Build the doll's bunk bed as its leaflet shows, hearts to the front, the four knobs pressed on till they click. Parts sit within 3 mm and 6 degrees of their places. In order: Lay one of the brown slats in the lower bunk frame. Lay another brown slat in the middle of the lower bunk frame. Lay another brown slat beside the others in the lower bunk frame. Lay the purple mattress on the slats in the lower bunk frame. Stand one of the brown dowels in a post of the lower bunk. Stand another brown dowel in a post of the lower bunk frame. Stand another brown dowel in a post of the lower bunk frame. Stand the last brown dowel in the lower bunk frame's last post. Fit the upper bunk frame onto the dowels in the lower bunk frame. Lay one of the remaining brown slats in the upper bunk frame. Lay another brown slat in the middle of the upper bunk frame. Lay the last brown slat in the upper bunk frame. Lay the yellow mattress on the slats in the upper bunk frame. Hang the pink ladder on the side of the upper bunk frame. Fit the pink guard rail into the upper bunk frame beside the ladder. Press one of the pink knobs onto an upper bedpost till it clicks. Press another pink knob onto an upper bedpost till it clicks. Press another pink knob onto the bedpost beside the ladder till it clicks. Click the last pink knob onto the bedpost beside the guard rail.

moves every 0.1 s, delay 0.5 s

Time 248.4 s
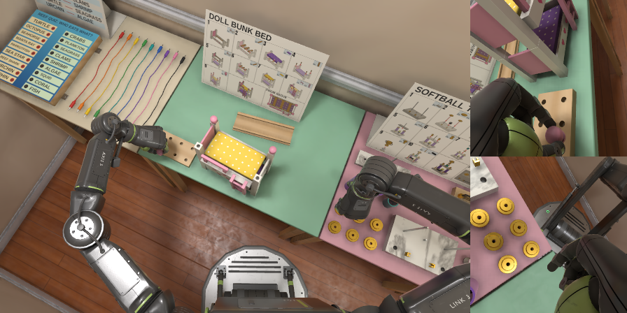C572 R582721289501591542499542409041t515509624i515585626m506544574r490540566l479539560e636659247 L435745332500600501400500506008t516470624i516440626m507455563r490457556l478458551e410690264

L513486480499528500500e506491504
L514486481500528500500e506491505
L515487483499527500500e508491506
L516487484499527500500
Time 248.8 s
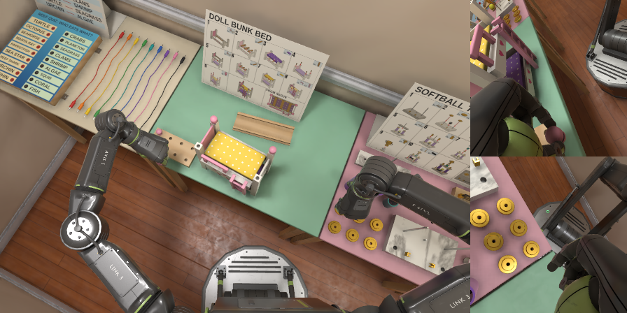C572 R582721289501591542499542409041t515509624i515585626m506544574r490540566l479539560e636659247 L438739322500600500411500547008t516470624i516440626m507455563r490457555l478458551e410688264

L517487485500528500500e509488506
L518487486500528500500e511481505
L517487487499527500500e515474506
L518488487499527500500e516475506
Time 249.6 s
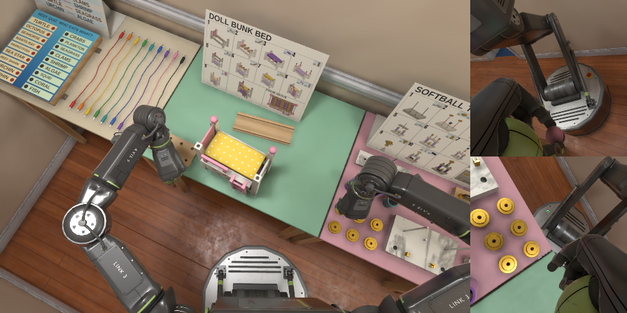C572 R582721289501591542499542409041t515509624i515585626m506544574r490540566l479539560e636659247 L451728308500600500477500597008t516470624i516440626m507455563r490457555l478458551e417676268

L519488489500527500500e518478501
L518488489500527500500e517480500
L518488489500527500500e518480499
L519489489499527499500e518480498
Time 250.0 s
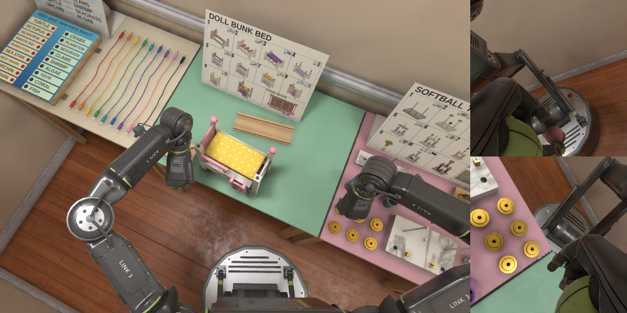C572 R582721289501591542499542409041t515509624i515585626m506544574r490540566l479539560e636659247 L459724303500600500518500598008t516470624i516440626m507455563r490457555l478458551e424666269

L519489489499527499500e519478496
L519488489500528500500e519477494
L519488489500527500500e519477492
L520488489500527500500e518478491
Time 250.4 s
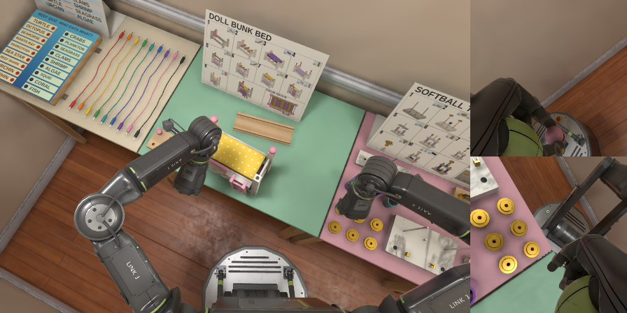C572 R582721289501591542499542409041t515509624i515585626m506544574r490540566l479539560e636659247 L467719298499600500557500582008t516470624i516440626m507455563r490457556l478458551e432656269

L520488490500527500500e516482492
L520488491500527499500e517480489
L521488492500527499500e515482489
L522488493500528499500e515483488
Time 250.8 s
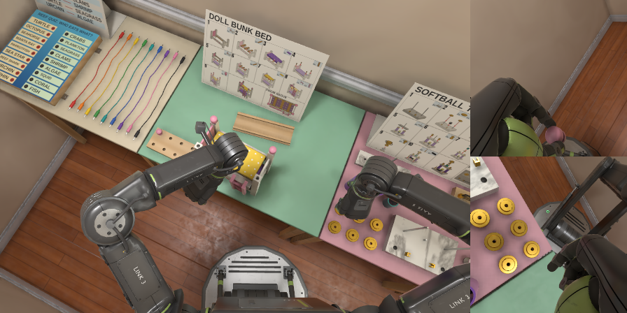C572 R582721289501591542499542409041t515509624i515585626m506544574r490540566l479539560e636659247 L476714294500600499586500552008t516470624i516440626m507455563r490457555l478458551e440646267

L523488494500528500500e516484487
L524488496500527500500e513489491
L525489498500527499500e509494496
L525489502500527499500e507497499
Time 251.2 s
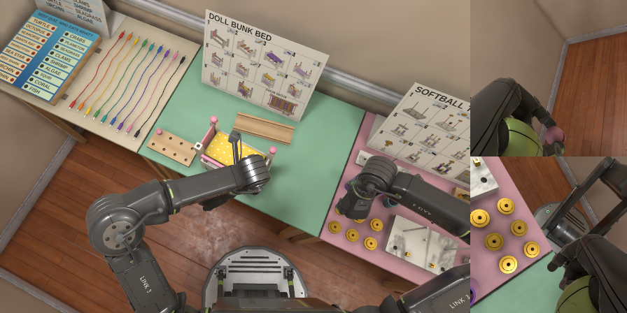C572 R582721289501591542499542409041t515509624i515585626m506544574r490540566l479539560e636659247 L485709290500600500599500512008t516470624i516440626m507455563r490457556l478458551e447638262

L525490506500527499500e506500501
L526492511500527499500
L525494516500527499500
L522496521501526500500
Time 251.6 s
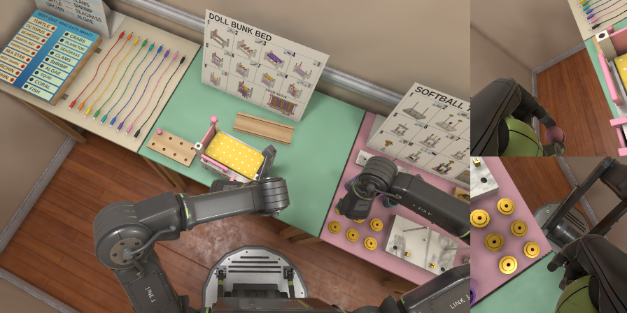C572 R582721289501591542499542409041t515509624i515585626m506544574r490540566l479539560e636659247 L497704288500600499595500470008t516470624i516440626m507455563r490457556l478458551e453633258

L519499524501525499500
L513501521500520499500e496513512
L507503514500512499500e497510510
L503503506501505499500e499505505
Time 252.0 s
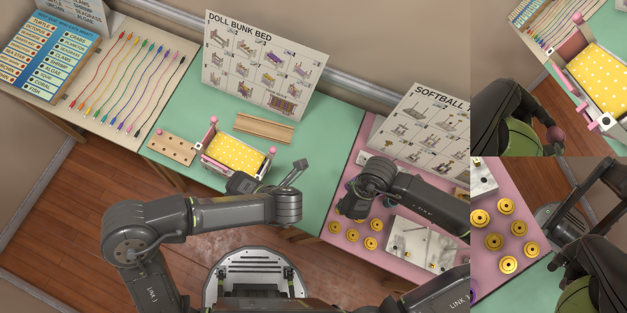C572 R582721289501591542499542409041t515509624i515585626m506544574r490540566l479539560e636659247 L508701293500600499575499434008t516470624i516440626m507455563r490457555l478458551e455634260

hold
L499500499
L498499499500500500500
hold
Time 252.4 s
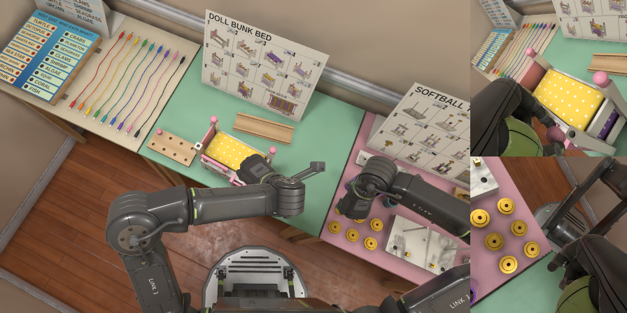C572 R582721289501591542499542409041t515509624i515585626m506544574r490540566l479539560e636659247 L515702302499600499553499415008t516470624i516440626m507455563r490457555l478458551e455639265

hold
hold
hold
L498499499
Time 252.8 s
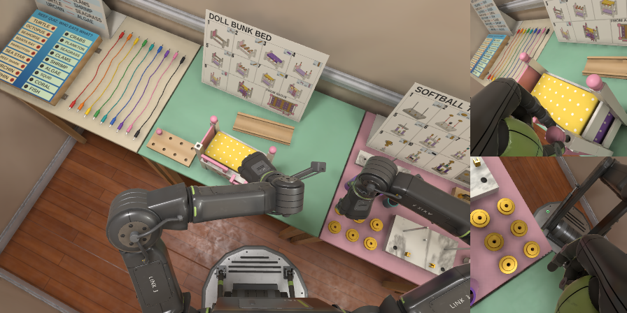C572 R582721289501591542499542409041t515509624i515585626m506544574r490540566l479539560e636659247 L515702303500600499551500414008t516470624i516440626m507455563r490457555l478458551e455639265

hold
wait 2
L499501499500500499500t503474490i504525490r500500501
L498503500500501497500t504468487i506530486
L498504500501501496500t504467486i505531485
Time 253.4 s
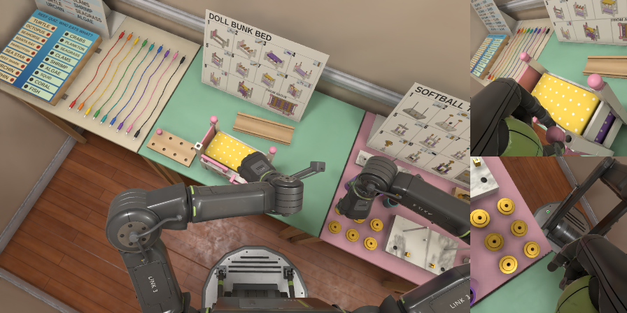C572 R582721289501591542499542409041t515509624i515585626m506544574r490540566l479539560e636659247 L515702303500600499551499414008t516470624i516440626m507455563r490457555l478458551e454639265

L498504500501500497500i505532484
L499505499r500500499
L499505499
L499505499
L499505499
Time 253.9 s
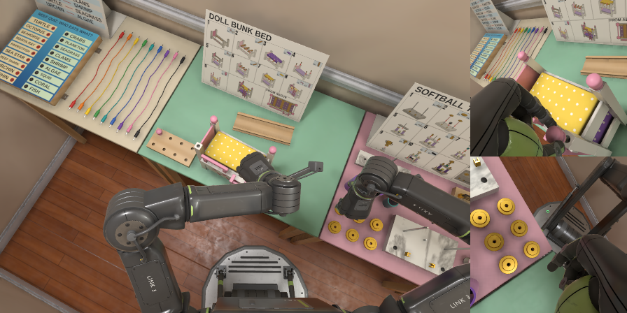C572 R582721289501591542499542409041t515509624i515585626m506544574r490540566l479539560e636659247 L515704303503600500551498414007t516470624i516440626m507455563r490457556l478458551e452640265

L499504499
L499504499
hold
L499500499
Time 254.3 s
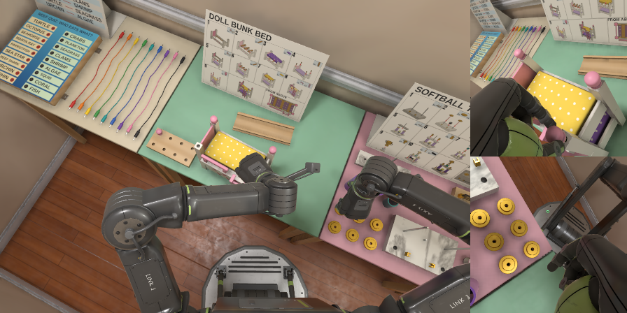C572 R582721289501591542499542409041t515509624i515585626m506544574r490540566l479539560e636659247 L515706303504600500551498414007t516469624i516440626m507455563r490457556l478458551e452641266

hold
hold
L499504499
L499508499
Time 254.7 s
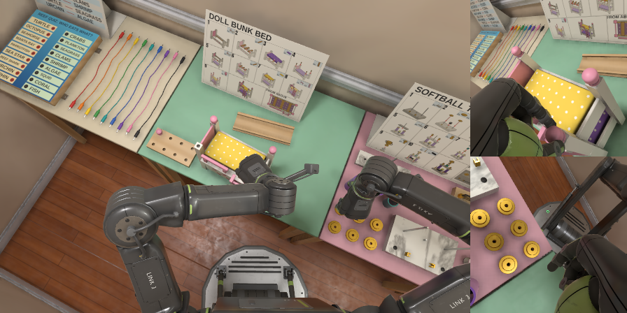C572 R582721289501591542499542409041t515509624i515585626m506544574r490540566l479539560e636659247 L515708303504600500551498414007t516469624i516440626m507455563r490457556l478458551e452642267

L499511499
L499514499
Lt503469487i506533483
L498512499498501500500
L498505500
L499499499
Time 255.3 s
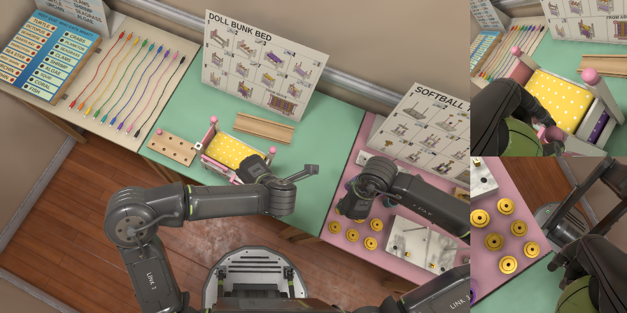C572 R582721289501591542499542409041t515509624i515585626m506544574r490540566l479539560e636659247 L515709303504600501551498414007t516469624i516440626m507455563r490457556l478458551e452642267

L499498499
Lt502476491i504526489
Lt500491498i501509497
Lt500501500i499499500
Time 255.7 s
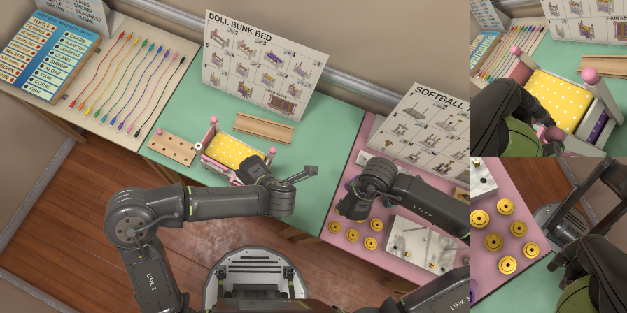C572 R582721289501591542499542409041t515509624i515585626m506544574r490540566l479539560e636659247 L515709303505600501550498414007t515470624i516440626m507455563r490457556l478458551e452642267

Lt500503500i499497500
Lt500505500i499495500
Lt500507500i500491499m500499503r500502504l501502503
Lt500504500m500501504l500501503
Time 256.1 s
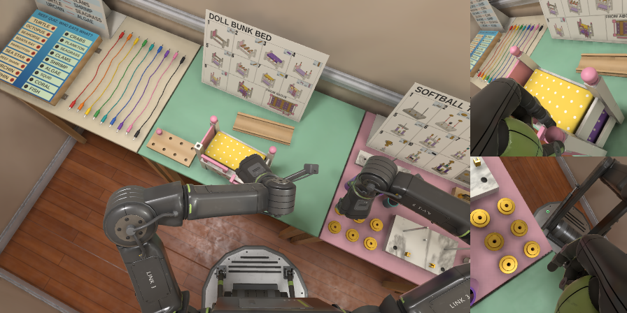C572 R582721289501591542499542409041t515509624i515585626m506544574r490540566l479539560e636659247 L515708303504600499550497414007t516470624i517440626m507455563r490457556l478458551e452642267

Lt500501500i500496500m500501508r500502507l500501504
Lm500501508r500500504l500501502
Lt500499500r500500504l501502504
Lt500499500l501501504
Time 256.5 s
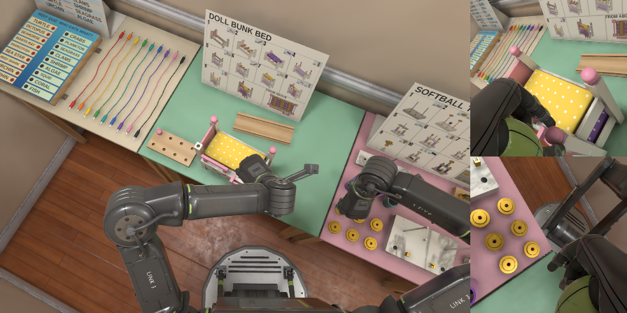C572 R582721289501591542499542409041t515509624i515585626m506544574r490540566l479539560e636659247 L515708303505600499550497414014t515474624i515436626m507455563r490457556l478458551e452642267

Lm500500502r500500502l501501503
Lr500500502l500500502
L499498499
L498490499r500501501
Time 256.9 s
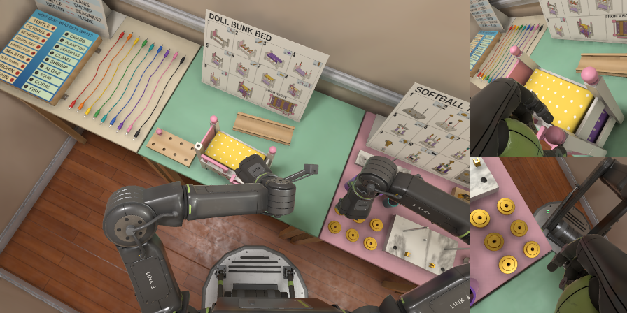C572 R582721289501591542499542409041t515509624i515585626m506544574r490540566l479539560e636659247 L515708303505600499550497414019t515477624i515430626m507456572r490459563l478460555e452642267

L497481500500499500500
L492473503500498500500
L485471507500497500500
L475476513500496500500e485496491
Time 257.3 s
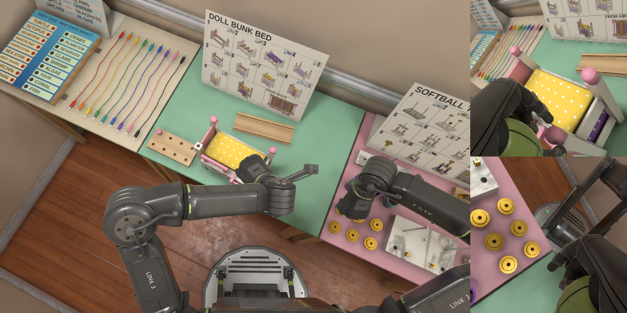C572 R582721289501591542499542409041t515509624i515585626m506544574r490540566l479539560e636659247 L515708303505600499550497414018t515476624i515430626m507457574r490459566l479461559e452642267

L466484519500495501500t500502500i500498500e480500492
L458494524500494501500e476506496
L454502526500493501500e475510498
L452508527500492501500t500501500e476512499
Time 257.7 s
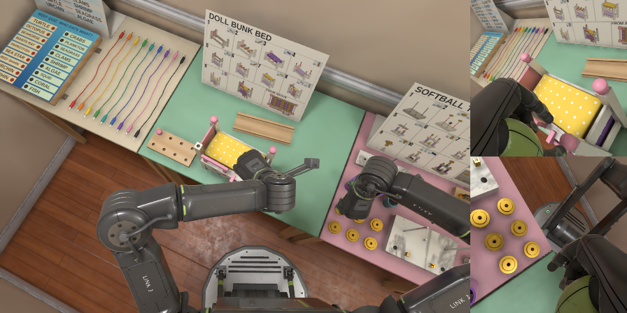C572 R582721289501591542499542409041t515509624i515585626m506544574r490540566l479539560e636659247 L512698305505600499553497415018t515476624i515430626m507457574r490460566l479461560e449640264

L453511527500492501500
L454512526501492501500
L454513525501492501500
L454514526500492501500
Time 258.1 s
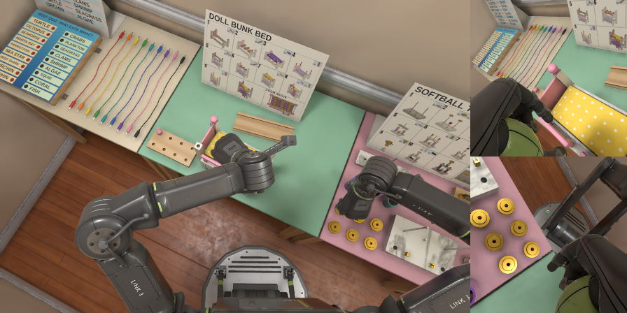C572 R582721289501591542499542409041t515509624i515585626m506544574r490540566l479539560e636659247 L495695315504600499560497420020t515478624i516428626m507456574r490460566l479461560e439642262

L455515526500491501500
L455516526501491501500
L455517525501492501500e493513504
L457520524500492501500e495513505
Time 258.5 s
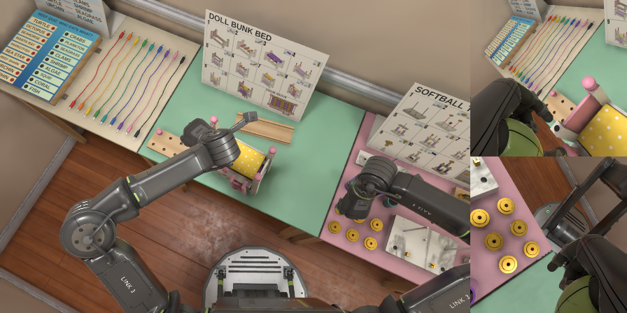C572 R582721289501591542499542409041t515509624i515585626m506544574r490540566l479539560e636659247 L474700328503600499569498428021t515478624i516428626m507456574r490460566l479461560e430648262

L459524523501492501500
L461530522501492501500
L465535520501492501500
L471540517501493501500
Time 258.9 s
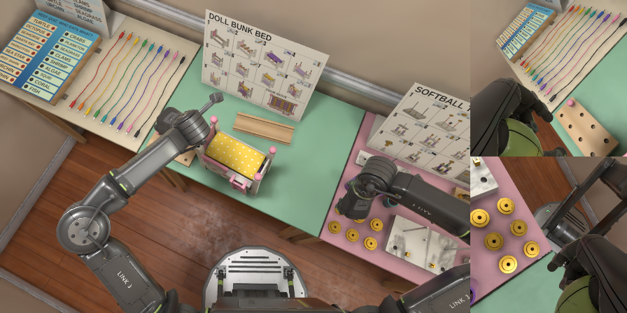C572 R582721289501591542499542409041t515509624i515585626m506544574r490540566l479539560e636659247 L455708340502600499578498438021t515478624i516428626m507456574r490460566l479461560e425655264

L477544514501493501500e500532513
L484546509501494500500
L490546505501495500500
L495535502501496501500
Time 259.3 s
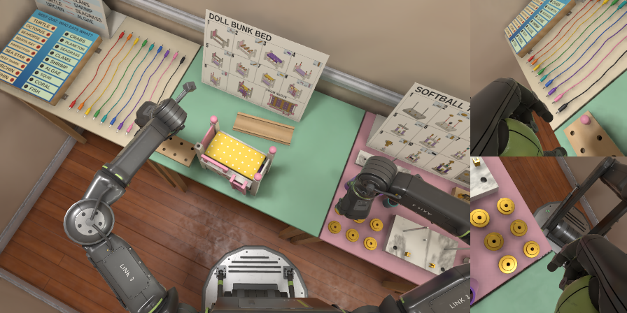C572 R582721289501591542499542409041t515509624i515585626m506544574r490540566l479539560e636659247 L437721350501600499585499448021t515478624i516428626m507456574r490460566l479461560e424663268

L499523500500497501500
L500510499
hold
L500499499
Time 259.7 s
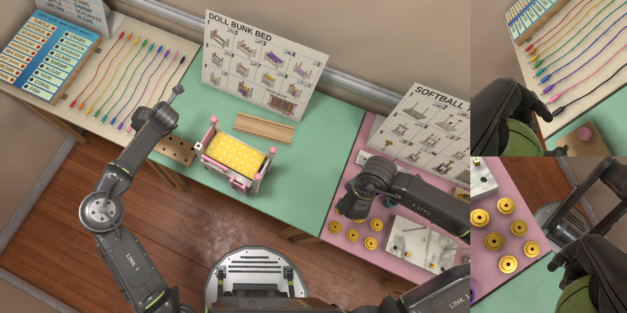C572 R582721289501591542499542409041t515509624i515585626m506544574r490540566l479539560e636659247 L429742355501600500590499456021t515478624i516428626m507456574r490460566l479461560e425676273

hold
hold
hold
L501498499
